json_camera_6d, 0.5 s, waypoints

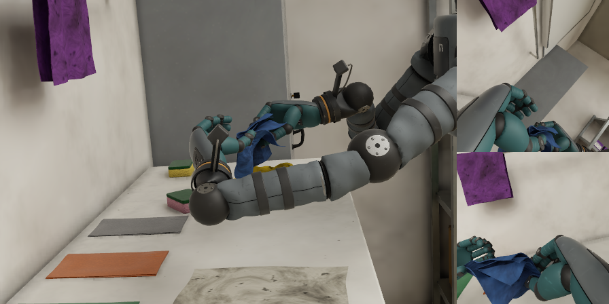R 62 -23 1189, -59 70 -41, -79 -38 49, 2, tips 16 38 123, 21 56 125, 4 55 125, -13 52 122, -28 52 109. L 16 -41 1084, 63 -33 70, 77 39 -50, 40, tips 15 -20 124, 21 -74 125, 4 -74 125, -12 -74 121, -28 -76 109. Camera 401, -8 -98 -19
{"right": {"position": [0.062, -0.023, 1.189], "rotation": [-0.184, -0.609, -0.772, -0.789, -0.377, 0.486], "gripper": 0.002, "thumb": [0.016, 0.038, 0.123], "index": [0.021, 0.056, 0.125], "middle": [0.004, 0.055, 0.125], "ring": [-0.013, 0.052, 0.122], "little": [-0.028, 0.052, 0.109]}, "left": {"position": [0.016, -0.041, 1.084], "rotation": [0.110, -0.858, -0.502, 0.771, 0.392, -0.501], "gripper": 0.040, "thumb": [0.015, -0.020, 0.124], "index": [0.021, -0.074, 0.125], "middle": [0.004, -0.074, 0.125], "ring": [-0.012, -0.074, 0.121], "little": [-0.028, -0.076, 0.109]}}

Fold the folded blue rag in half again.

{"right": {"position": [0.100, -0.034, 1.210], "rotation": [-0.223, -0.333, -0.916, -0.874, -0.347, 0.339], "gripper": 0.000, "thumb": [0.017, 0.055, 0.117], "index": [0.020, 0.047, 0.122], "middle": [0.004, 0.050, 0.123], "ring": [-0.012, 0.051, 0.122], "little": [-0.027, 0.052, 0.109]}, "left": {"position": [0.015, -0.036, 1.048], "rotation": [0.262, -0.910, -0.323, 0.726, 0.406, -0.555], "gripper": 0.044, "thumb": [0.015, -0.017, 0.124], "index": [0.021, -0.076, 0.125], "middle": [0.004, -0.076, 0.125], "ring": [-0.012, -0.077, 0.121], "little": [-0.028, -0.079, 0.109]}}
